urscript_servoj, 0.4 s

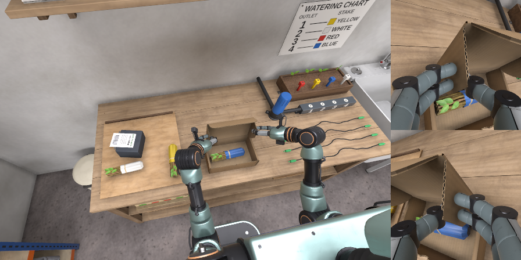R joints 4 -6 126 24 -89 93, 525 -110 169, 60 48 -65, 23 -87 -43, 1, tips 0 -11 146, 12 6 146, -12 9 147. L joints 5 -5 125 25 -89 92, 527 112 169, 59 -48 -65, -24 -87 42, 1, tips 0 10 146, 12 -7 146, -12 -10 147. Torso joints 748. Base. Camera 139 252 922, 50 -10 -86, -20 -98 0
servoj([0.0726, -0.0994, 2.1974, 0.4178, -1.5551, 1.6147]) # right
rq_move(253) # right
set_thumb([0.000, -0.011, 0.146]) # right
set_index([0.012, 0.006, 0.146]) # right
set_middle([-0.012, 0.009, 0.147]) # right
servoj([0.0820, -0.0838, 2.1888, 0.4337, -1.5539, 1.6138]) # left
rq_move(253) # left
set_thumb([0.000, 0.010, 0.146]) # left
set_index([0.012, -0.007, 0.146]) # left
set_middle([-0.012, -0.010, 0.147]) # left
set_torso([0.748])
set_base([0.000, 0.000, 0.0000])

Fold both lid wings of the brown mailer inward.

servoj([0.0543, -0.0225, 2.2092, 0.5085, -1.5400, 1.4082]) # right
rq_move(236) # right
set_thumb([0.000, -0.016, 0.146]) # right
set_index([0.012, 0.011, 0.146]) # right
set_middle([-0.012, 0.014, 0.147]) # right
servoj([0.0823, 0.0222, 2.1771, 0.5636, -1.5368, 1.3920]) # left
rq_move(237) # left
set_thumb([0.000, 0.014, 0.145]) # left
set_index([0.012, -0.012, 0.146]) # left
set_middle([-0.012, -0.015, 0.147]) # left
set_base([0.000, 0.000, 0.0005])
